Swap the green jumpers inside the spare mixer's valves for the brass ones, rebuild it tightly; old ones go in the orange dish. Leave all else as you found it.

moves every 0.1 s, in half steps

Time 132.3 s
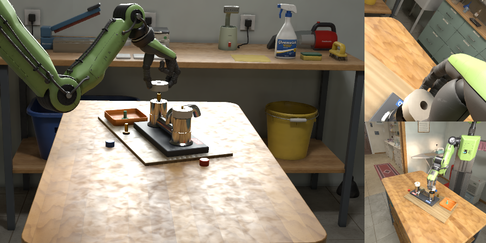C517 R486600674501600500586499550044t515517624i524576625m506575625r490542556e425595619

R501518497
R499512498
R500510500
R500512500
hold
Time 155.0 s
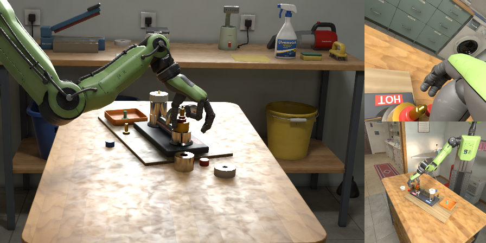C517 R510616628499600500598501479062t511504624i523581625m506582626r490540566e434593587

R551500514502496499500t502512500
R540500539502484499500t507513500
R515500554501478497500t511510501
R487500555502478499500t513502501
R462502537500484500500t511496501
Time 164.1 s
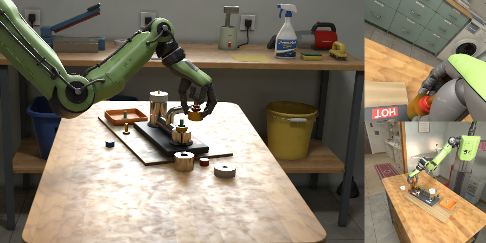C517 R514608630499600499598501478031t515524624i524569626m506570625r490543556e438589590

R571554463501510497500
R569560463499506498500
R567564464
R562566467
R553564472501498497500
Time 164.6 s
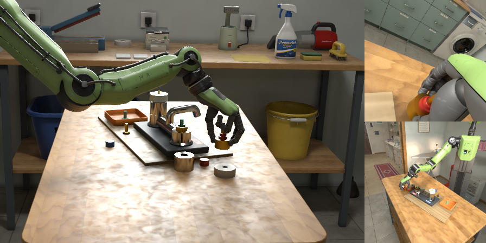C517 R531624621500600499597500475031t515524624i524569626m506570625r490543556e442585591

R535556481501496497500
R517544490501494497500t501516496i499492498m500492497
R504524495t500505499i500497499m500497499
R499508498t500499500i500501500m500501500
Rt500498500i500502500m500502500
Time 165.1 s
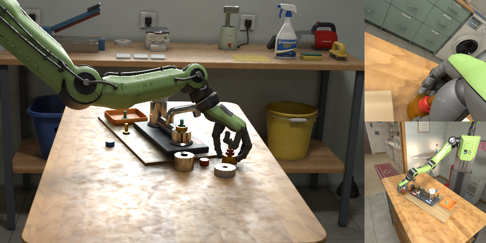C517 R535632619501600499597499478034t515522625i524571626m506572625r490543556e443584592

Rt500497500i500503500m500503500
Rt500496500i500504500m500504500
Rt500494500i500507500m500506500r500498504
Rm500504500r500499505
Rr500500507
Rt500499500i500501500r500499506
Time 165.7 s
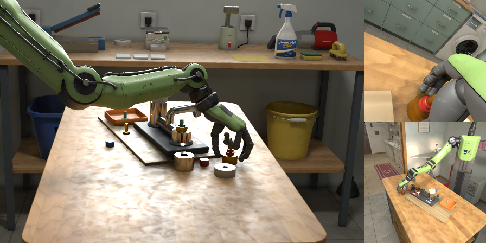C517 R535632619501600499597499477047t515516625i524578626m506578625r490542561e443584592

Rr500499505
hold
hold
R498472501500504500500
R498440501500508500500t500505500i500495500m500495500
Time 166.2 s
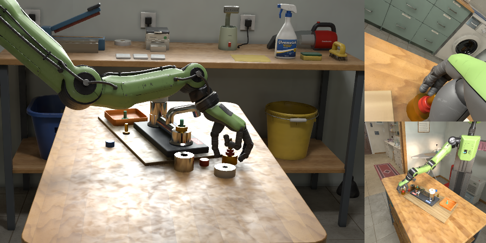C517 R534630619501600499597499477048t515515625i524578626m506578625r490541565e443584592

R498414501500510500500t500512500i500487500m500488500
R493408504500508500500t500512500m500488500
R472416515500506500500t500504499i499497499m500498499
R447434528t501511497i499495498m500495498r500500498
R424458537501496502500t500501500i500498500m500498500r500500501
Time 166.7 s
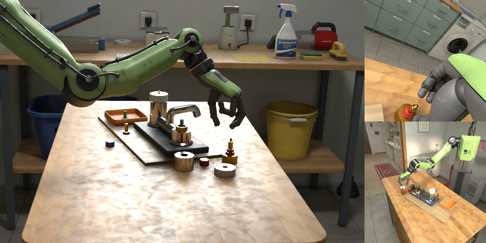C517 R529609622501600499596499471025t515527624i524567625m506568625r490541565e445583590

R414476543501490502500t501508498i500494499m500494499r500500499
R407492547499484503500t501512497i499492499m499493498r500500497
R410502548499480503500t500498501i500501501m500501501r500500501
R425514541501480502500t500500501i500500501m500500501r500500501
R443518530501482502500t499491503i501505501m500504502r500500503
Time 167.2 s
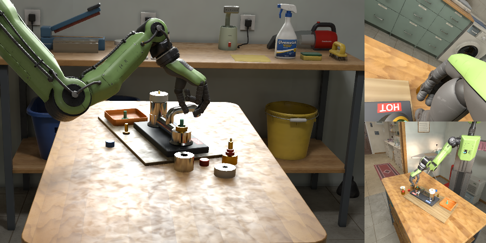C517 R507607633501600500599499484014t516533623i523562625m506563625r490541565e435592589

R469514519
R489506509
hold
hold
hold
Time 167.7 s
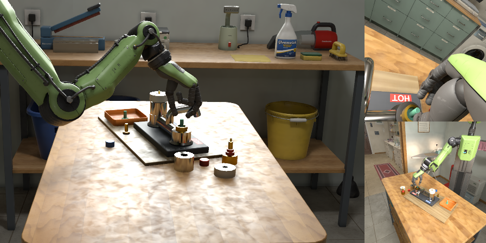C517 R503609635500600500599500488021t515529625i524565625m506564625r490541566e433594589

hold
R498520501500496500500
R498538501t500506500i500496500m500495500
R498534501500496500500t500507500i500495500
R500514500500498500500t500507500i500495500m500494500
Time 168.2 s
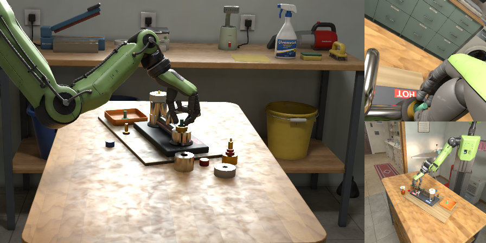C517 R503614635500600500600500491012t515534625i524561625m506560626r490541566e431595588

Rt500506500i500495500m500494500
Rt500506500i500495500m500495500
Rt500506500i500495500m500494500
R500500500t500501499i500494500m500499499
Ri500494500
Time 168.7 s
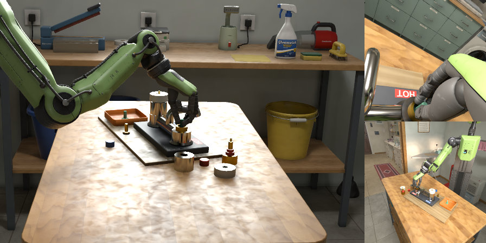C517 R503614635500600500600500491003t515538625i524554626m506556626r490541566e431595588

Rt500508498i499499499m500496498r500500499
R500496500t500511497m500494498r500500497
R498476501500502500500i499501499
R498452504500504500500t500508498i499498499r500500497
R488436519500496500500r500500497
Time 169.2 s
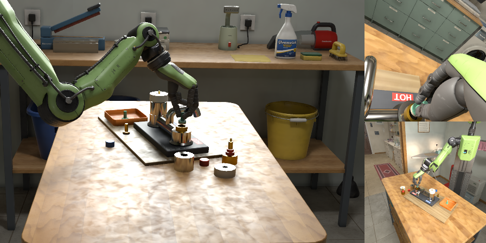C517 R502608636500600500599500490000t516540625i524555625m506556626r490541563e432594589

R475434539500484500500
R460440564500470500500r500500497
R450452582500458500500
R441466592500452500500
R439478596500450500500r500501499
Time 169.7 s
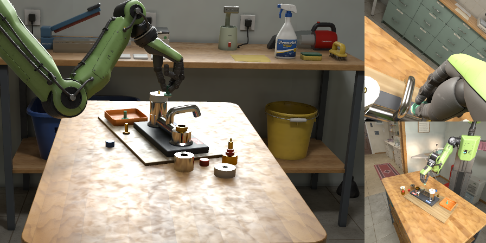C517 R491595654500600500597500522000t516540625i524555625m506556626r490541559e432594603

R438490599500448500500
R438498601500448500500
R437508600501450502500
R437518597500452500500
R441534592500454500500
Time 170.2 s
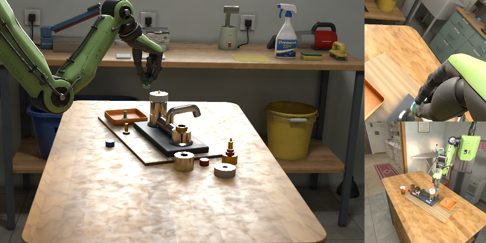C517 R475597679500600500578500563000t516540625i524555625m506556626r490542559e420596623

R446550587500458500500
R452570574501466502500
R461584559501476502500t498508497m500494497r500500499
R475584536502486499500t498509497i499496499m500493497r500501499
R486574520502494499500r500501498
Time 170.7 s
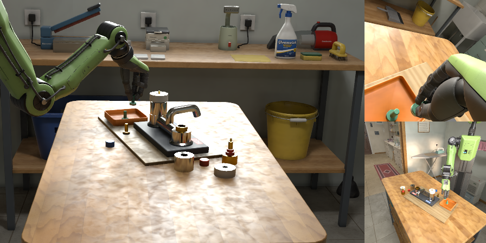C517 R465616694500600500561500580000t516540625i524555626m507556626r490542558e406600629

R493544507500498500500
hold
R500500500t499507498i500498499m499495498
Rr500500501
Rm499494497
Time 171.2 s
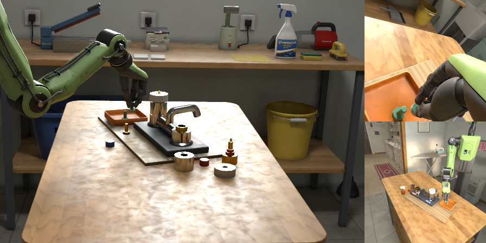C517 R465620695500600500560500580000t516540625i524555625m506556626r490543557e404601628

Rm500494497
hold
hold
hold
R498516497503498493500
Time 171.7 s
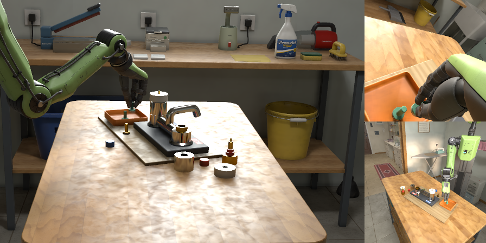C517 R465620695500600500560500580000t516540625i524555625m506556626r490543558e404601628

R497532495504498491500t498508497
R496538493503498493500m500494497
R499530498t499506498m500495498
R500518500t500502500i500499500m500498500
R500508500t500499500i500501500m500501500
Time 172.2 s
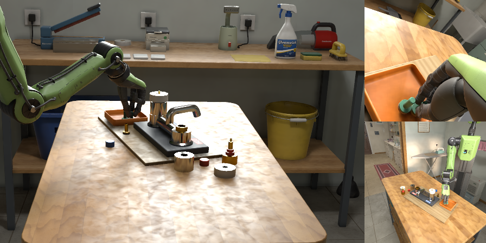C517 R464627694504600502559496580001t516539625i524555626m506556627r490543558e400604625

R500502500t500498500i500502500m500502500
Rt500497500i500504500m500503500
Rt500496500i500505500m500504500
Rt500490500i501511500m500510499r500499504
Rt499492499i499508500m500507499r500498506
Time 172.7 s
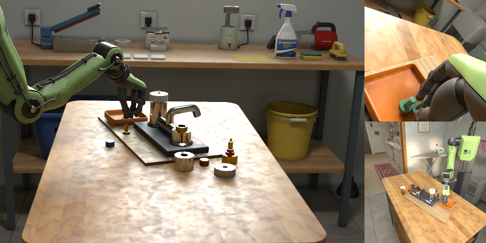C517 R464627694504600502559496580017t516532625i525564625m506564626r490542560e400604625

Ri499504500m500503499r500498506
Rr500499504
R501480497i500499500r500500503
R500450493r500500502
R500426474500506500500
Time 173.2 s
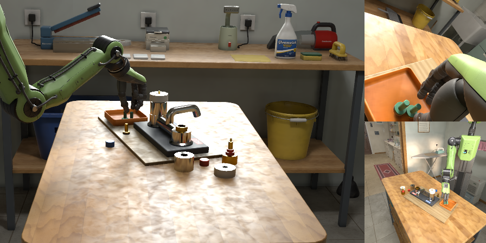C517 R464621693504600502559496580021t515529624i524565625m506565625r490541566e401603625

R500418446499514503500
R499430421498522504500
R497452403499530505500
R498494405499532505500
R499536418498528504500
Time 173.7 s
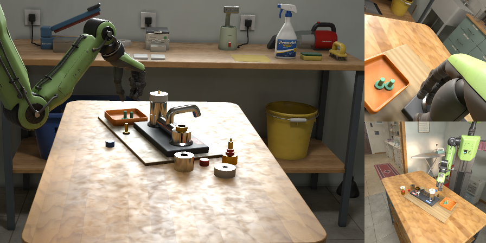C517 R464610672501600501576498565021t515529624i524565625m506565625r490540566e405605615

R501564443498520504500
R500572469
R500556488
R501528497
hold
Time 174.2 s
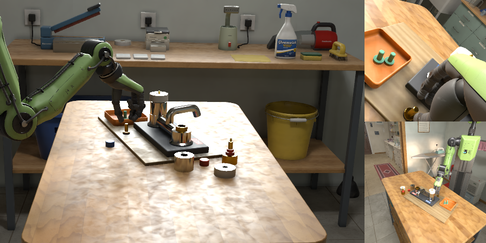C517 R464623666500600500580500560021t515529624i524565625m506565625r490540566e400609604

hold
R500502500
R497520502
R495536503500498500500t500504500i500496500m500496500
R495530503t500505500i500495500m500495500
R498514501i500495500m500495500
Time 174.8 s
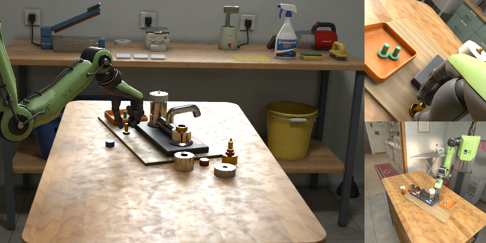C517 R463628666500600500580500561016t515531624i524562626m506562625r490540566e398610603

R501502502500500500500t500504500i500494500m500495500
Rt500504500i500494500m500495500
Rt500504500i500494500m500495500
Rt500504500i500494500m500495500
Rt500501500i500495500m500495500
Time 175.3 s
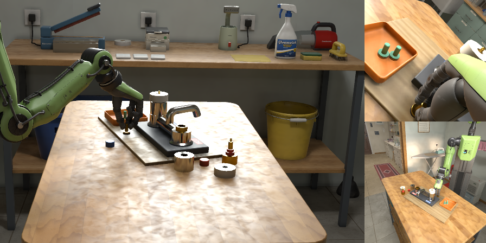C517 R464628666500600500580500561004t515536625i524554626m506555626r490540566e398610603

Rt500503499i499498499m500499499
R500498500t501508497i498497498m500498498r500500497
R500476500t501510497m500498498
R503448498500502500500t501510497i499496498m499495498r500500497
R513422490498508501500t501508498i499495498r500500497
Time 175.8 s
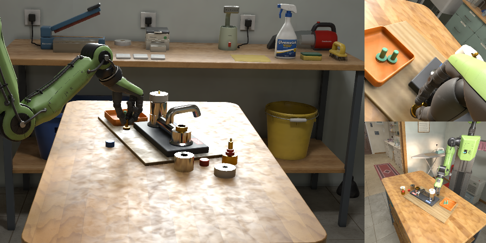C517 R464623666500600500580500560001t515538624i524554626m506555625r490540563e400609604

R525412480498516504500r500500497
R546416467497530507500m500496498r500500497
R562428455495540508500
R573448443495550510500i499494498r500501497
R582468435496558512500
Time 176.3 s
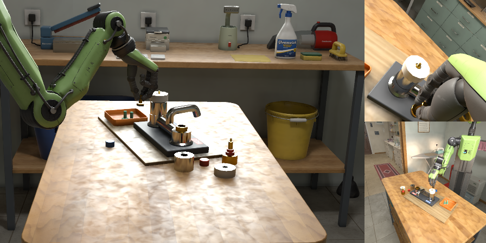C517 R476604657494600498593507535000t515538624i524553625m506553625r490541559e420601606

R588486432496564512500
R590500429497568514500r500501498
R586514426498574513500
R581524429502574511500
R565532441502562508500
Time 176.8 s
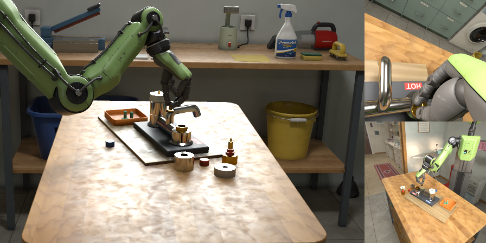C517 R498605640482598504595519473000t515538624i524553625m506553625r490542556e437590600

R547534457500544504500
R522524475501524502500
hold
hold
hold
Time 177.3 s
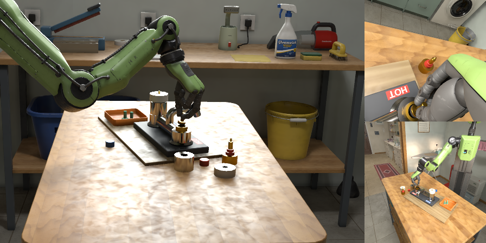C517 R504609634481598509586521454000t515538624i524553625m506553625r490542556e440588598

R499502498499502503500
R501506497499506503500
R502506499499506503500
R500506500
R501504502500500500500
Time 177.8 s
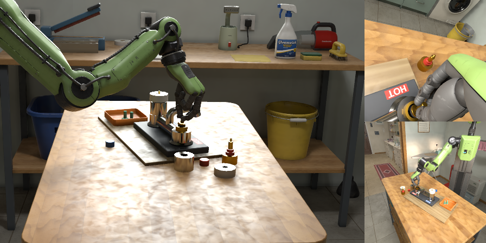C517 R504611634479597509584523451000t515538624i524553625m506553625r490542556e440588599

R503504501499494498500
R499502503495470489500
R494502506492446479500
R490502506491438470500
R487502506493446469500
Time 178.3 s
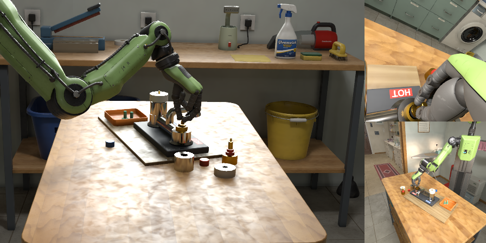C517 R504612634491600500597509480000t515538624i524553625m506553625r490542556e435592593

R488502503496462474500
R492504502498476482500
hold
R497502502501498497500
hold
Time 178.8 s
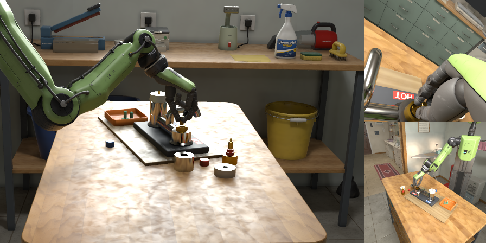C517 R503612635505600498600495499000t515538624i524553625m506553625r490542556e430596586

hold
R500506500500500500500
R500512500500498500500t501506498i499496499m500498499r500501500
R500512500t500502500i500499500m500499500r500501500
Rt500499500i500501500m500501500r500499500
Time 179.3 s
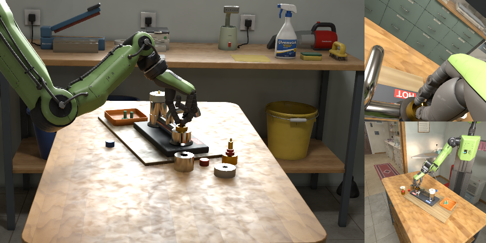C517 R502614635505600498600495500001t515538624i525553626m506554625r490543556e429596585

Rt500498500i500502500m500502500r500499500
Rt500497500i500503500m500503500
Rt500496500i500504500m500504500
Rt500493500i499511499m500510500r500499504
Ri499509500m500508500r500498506
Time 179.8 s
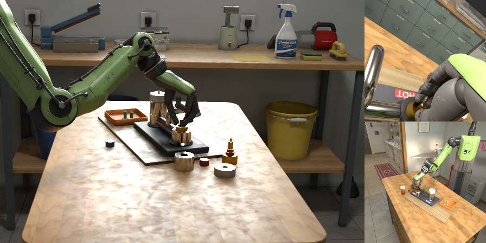C517 R503614635505600498600495500011t514533624i524559626m506559625r490542557e429596585

Rr500499508
Rt501498500
Rr500500504
hold
hold
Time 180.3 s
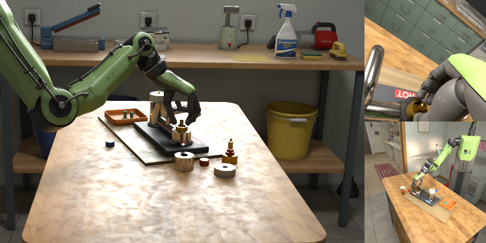C517 R503614635505600498600495500021t515529624i524565626m506565625r490540566e429596585

R502476499500504500500t500492500i500507500m500508500
R508454498500508500500t500487500i500513500m500513500
R533452485501518502500
R558470472502524503500
R581490460502528503500
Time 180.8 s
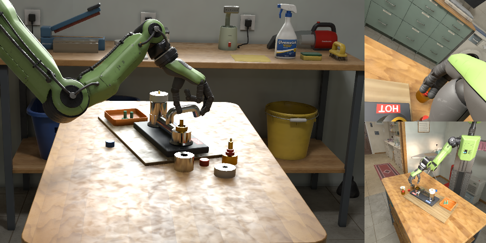C517 R511606631504600498599496486046t515516624i524578626m506577625r490540566e436591588

R592508455502528503500
R596522450502526503500
R588532453502520503500
R572538461501512502500
R551540471503506501500
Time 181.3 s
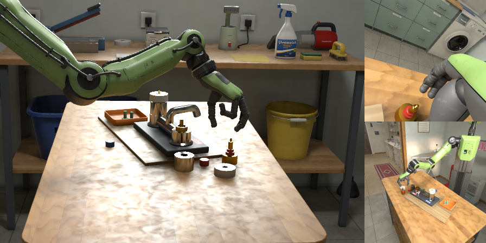C517 R533613620499600499595501469047t515516624i524578626m506578625r490540566e446581591

R526528484
hold
hold
hold
hold
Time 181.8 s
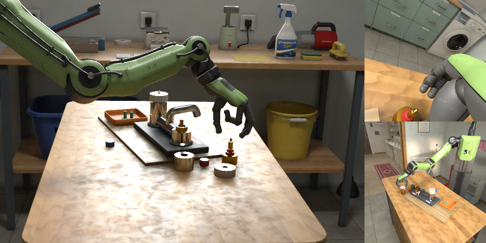C517 R535615619500600500595500468047t515516624i524578626m506578625r490540566e447580592

R502522499500498500500
R502544499500496500500
R500562500500494500500
R498564501500492500500
R498556501500492500500
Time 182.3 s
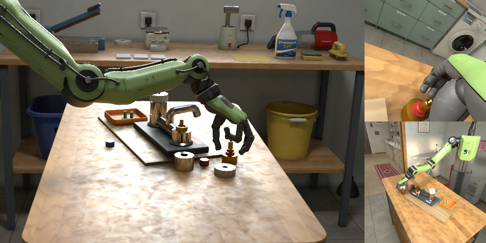C517 R535628619499600500596500473047t515516624i524578626m506578625r490540566e445583592

R500542500500494500500t500505500i500495500m500496500
R500522500t500506500i500494500m500495500
R498510501i500494500m500495500
Rt500504500i500493500m500495500
Rt500504500i500493500m500495500
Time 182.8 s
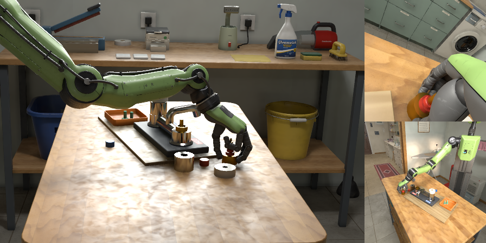C517 R535633619500600500597500475035t515521624i524571626m506571626r490540566e444584593

R500500500t500499500i500498499m500495500
Rt500504499i499496499m500498499
Rt501514497i499493498m500496498r500500498
Rt502521495i499490498m500493497r500500497
hold
Ri499489497m500492497r500500497
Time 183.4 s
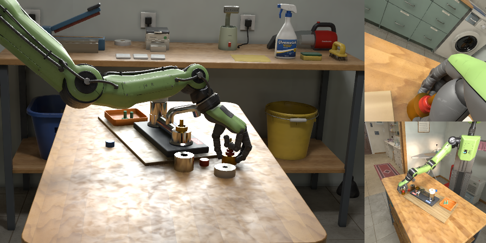C517 R535633619500600500597500474032t515523624i524569626m506570625r490540563e444584593

R500496500t502519495i498488497m500491497r500500497
R497472502500502500500
R489442505500506500500t502520495r500500497
R472416515500506500500t502521495m500491497
R449408524500504500500r500501497
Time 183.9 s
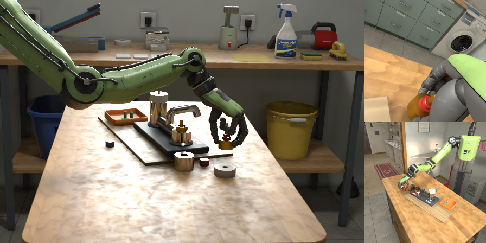C517 R531620621500600500596500471031t515523624i524569626m506569625r490540559e444584591

R430416536500500500500
R417430541500494500500
R407448547500486500500i499488497r500501499
R405464549500480500500
R418488543499478503500
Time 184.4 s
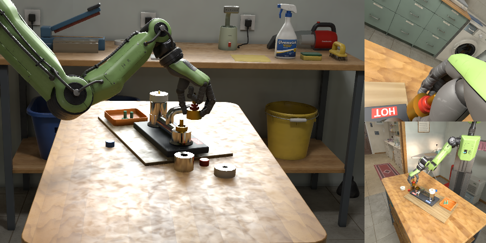C517 R509606631501600500598499481031t515523624i525569626m507569625r490542556e438590589

R441506534499482503500t502521494r500501499
R470510520501490502500
R489504509
hold
hold
hold
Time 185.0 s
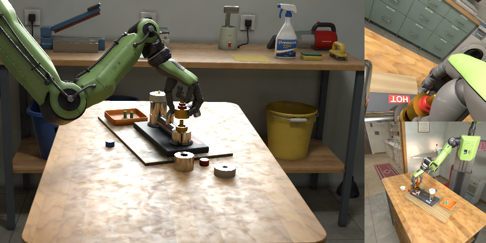C517 R503607635500600500599500487031t515523624i525569626m507569625r490543556e434593589

hold
hold
hold
R498500501
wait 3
R500518500t503521494
R500536500503500501500
R500532500
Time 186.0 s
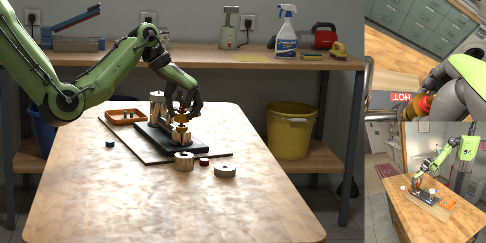C517 R503611635500600501599500487031t516523624i525569626m507569625r490543556e432594589

R500514500
R503504501
R501502502
R498502501
R496500500
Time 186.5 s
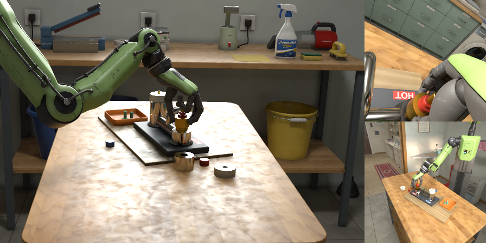C517 R503613635500600501599501487031t516523624i525569626m507569625r490543556e431595588

R496500498
R500500496
R502502499
hold
R499504503
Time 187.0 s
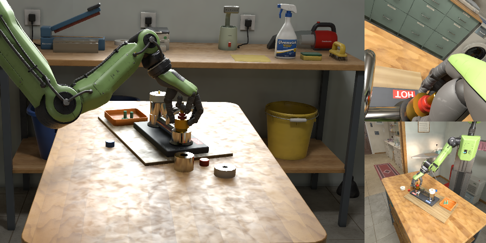C517 R503614635500600501599501487031t516523624i525569626m507569625r490543556e431595588

R498506501500498500500
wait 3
Rt501511498i499494499m500495499
Rt500499500i500499500m500499500
Rt500498500i500501500m500501500
Rt500498500i500503500m500503500
Rt500497500i500504500m500504500
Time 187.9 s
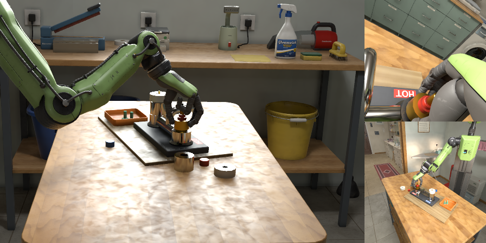C517 R503615635500600501599500488036t516521624i525571626m507571625r490543556e431595588

Rt500493500i500509500m500508500r500499502
Rt500492500i499509500m500509500r500498506
Rt499494500r500497507
Rr500498506
Rr500500505
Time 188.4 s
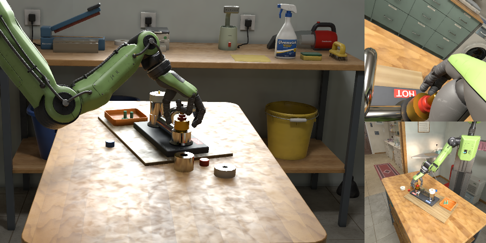C517 R503615635500600501599500488054t515513624i524581626m507581625r490540563e431595588

hold
hold
Rr500500501
R500502500
R507502500
R520502497497498499500
